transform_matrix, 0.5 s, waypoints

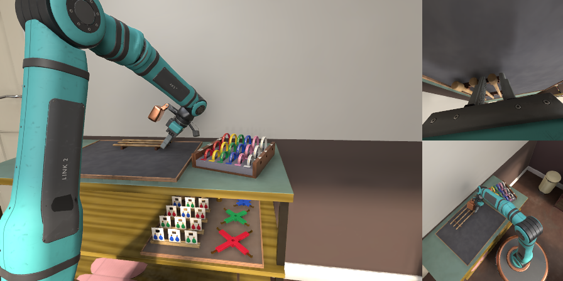R 652 -223 34, 18 59 -79, -96 29 0, 29. Camera -341 -292 314, 95 -13 -27, -14 -99 -3
matrix: -0.231 -0.956 0.179 0.652 -0.753 0.292 0.590 -0.223 -0.617 0.001 -0.787 0.034; gripper: 0.029

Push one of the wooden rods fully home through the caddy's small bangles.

matrix: -0.237 -0.954 0.184 0.652 -0.751 0.300 0.589 -0.224 -0.617 0.002 -0.787 0.028; gripper: 0.000
